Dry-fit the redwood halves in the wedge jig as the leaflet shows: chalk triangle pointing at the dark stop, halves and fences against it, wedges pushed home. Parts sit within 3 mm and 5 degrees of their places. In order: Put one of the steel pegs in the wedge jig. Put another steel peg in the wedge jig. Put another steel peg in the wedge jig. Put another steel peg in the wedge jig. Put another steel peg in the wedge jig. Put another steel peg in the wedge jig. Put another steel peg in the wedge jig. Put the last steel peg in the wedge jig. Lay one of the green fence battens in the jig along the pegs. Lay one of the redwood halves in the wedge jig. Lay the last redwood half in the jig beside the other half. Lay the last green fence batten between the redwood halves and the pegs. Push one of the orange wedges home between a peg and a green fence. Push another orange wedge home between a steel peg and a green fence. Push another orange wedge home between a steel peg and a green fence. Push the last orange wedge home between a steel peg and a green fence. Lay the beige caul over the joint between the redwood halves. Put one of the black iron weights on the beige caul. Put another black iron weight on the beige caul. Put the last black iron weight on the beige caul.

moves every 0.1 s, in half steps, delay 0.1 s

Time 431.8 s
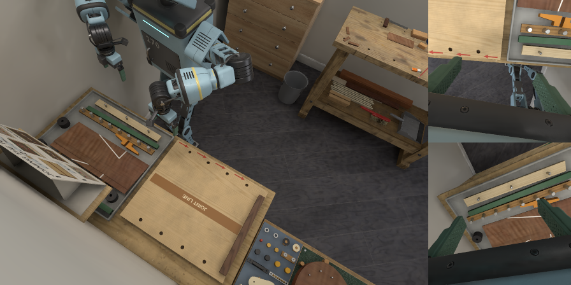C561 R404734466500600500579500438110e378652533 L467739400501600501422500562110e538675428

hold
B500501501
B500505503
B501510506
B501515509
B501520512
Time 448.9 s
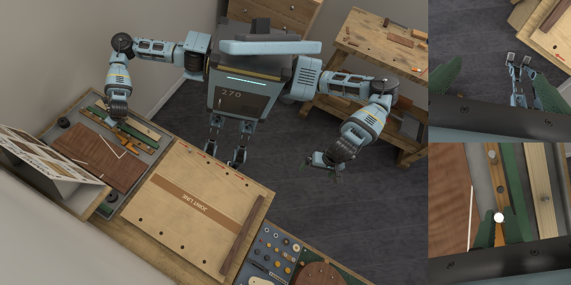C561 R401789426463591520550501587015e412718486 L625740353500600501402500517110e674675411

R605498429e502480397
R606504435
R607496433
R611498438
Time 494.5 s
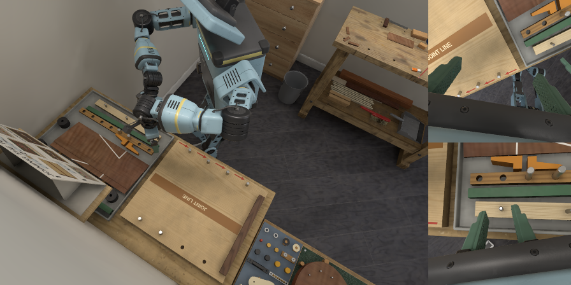C561 R436784438482583447405500531036e429720541 L455739386501600500471500596110e529674368

B500497488
hold
hold
hold
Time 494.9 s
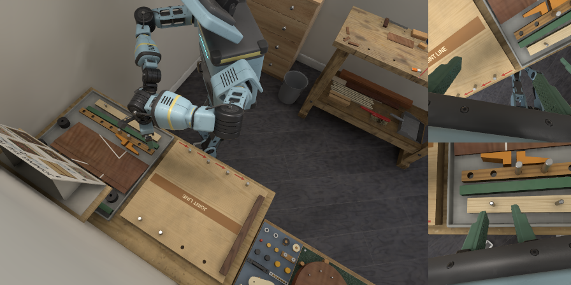C561 R435784441481583447406500533036e430720543 L452739388501600500473500596110e526674368

hold
hold
hold
hold
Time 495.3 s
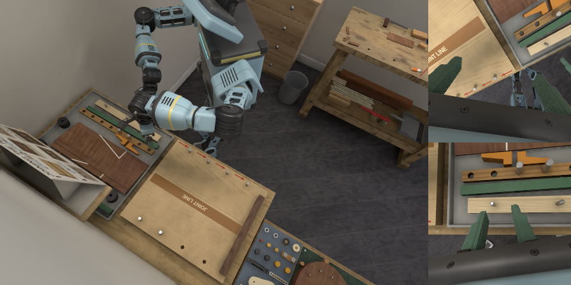C561 R435784441481583447406500533036e430720543 L452739388501600500473500596110e526674368

L500500496500498500500
L500500493501496503500
L502500489500494504500
L502500485500492507500
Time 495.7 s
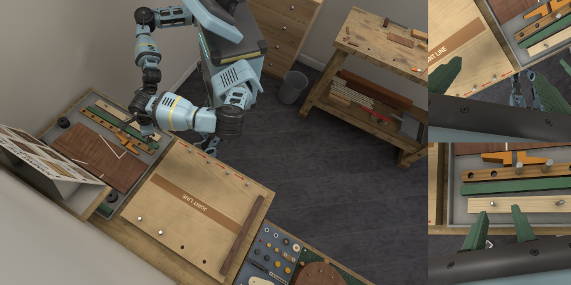C561 R435784441481583447406500533036e430720543 L452739386499600500471500596110e528675368

L503502481500490507500
L503502476502488508500
L504502474501486510500e525506490
L504504472501486513500e531508489
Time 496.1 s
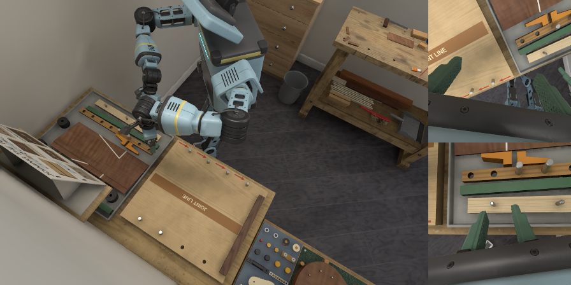C561 R435784441481583447406500533036e430720543 L453740380491600500461496592110e533677366

L504506472503484514500e535514487
L506508468505482515500e536522488
L504508467504480517500e540526485
L503510469505478518500e540530485
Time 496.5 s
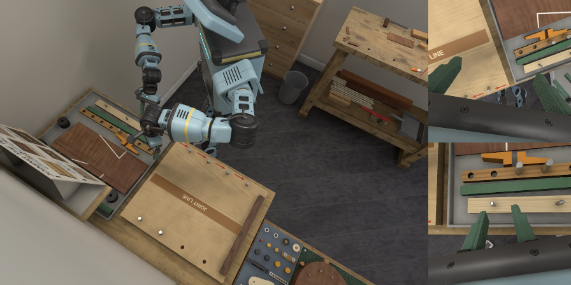C561 R435784441481583447406500533036e430720543 L454742374481598501451489586110e541681363

L504510472507478519500e545532486
L503514473509478520500e545538486
L501516477512478522500e541542488
L497522482514480523500e539552487
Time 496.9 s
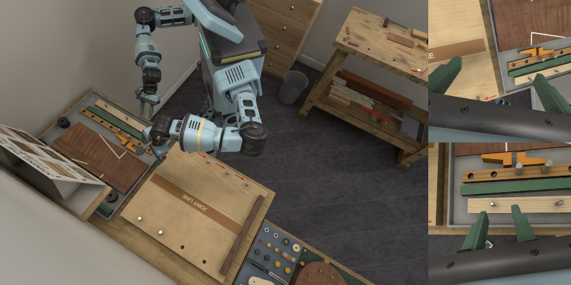C561 R435784441481583447406500533036e430719543 L455744368466594504439475575110e550690359

L492520490515480524500e538558489
L488518497517480525500e534562491
L482522505520480525500e527568491
L474520514522482526500e521574492
